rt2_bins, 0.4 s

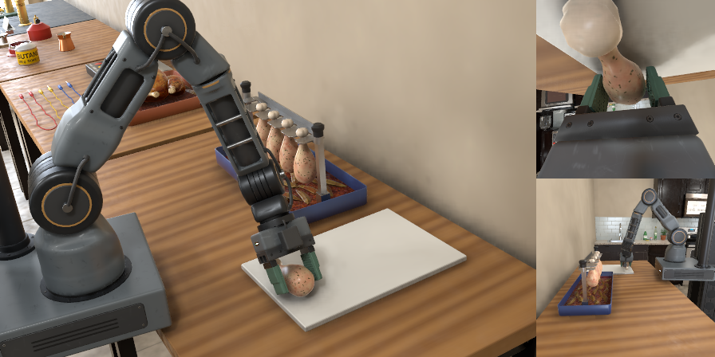R 411 -105 38, 9 -55 -83, 99 15 1, 58. Base. Camera 91 -1060 734, 26 86 -44, 94 -33 -10

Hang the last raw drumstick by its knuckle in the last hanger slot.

0 128 128 128 128 128 128 108 128 128 128
